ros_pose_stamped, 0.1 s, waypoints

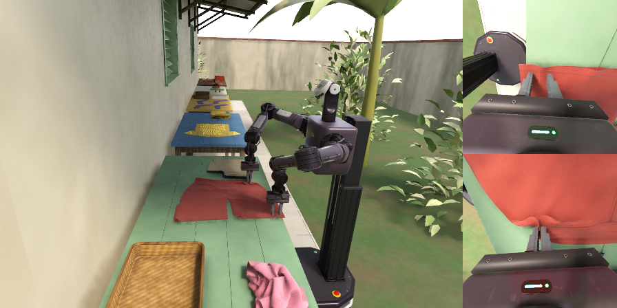R 430 -198 830, -1 0 -100, 100 0 -1, 4. L 331 171 815, -1 0 -100, 100 -1 -1, 28. Base. Camera 675 1459 1625, -7 -93 -35, -100 6 3
right_pose: {position: {x: 0.4299, y: -0.1982, z: 0.8300}, orientation: {x: -0.706, y: -0.708, z: 0.001, w: 0.003}}
right_gripper: {position: 0.0039}
left_pose: {position: {x: 0.3312, y: 0.1710, z: 0.8146}, orientation: {x: -0.711, y: -0.704, z: 0.001, w: 0.002}}
left_gripper: {position: 0.0279}
base: {forward: 0.0000, left: 0.0000, turn_left: 0.000}

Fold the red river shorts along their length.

right_pose: {position: {x: 0.4299, y: -0.1985, z: 0.8298}, orientation: {x: -0.706, y: -0.708, z: 0.001, w: 0.004}}
right_gripper: {position: 0.0000}
left_pose: {position: {x: 0.3336, y: 0.1710, z: 0.8131}, orientation: {x: -0.710, y: -0.704, z: 0.001, w: 0.003}}
left_gripper: {position: 0.0204}
base: {forward: 0.0000, left: -0.0001, turn_left: 0.000}
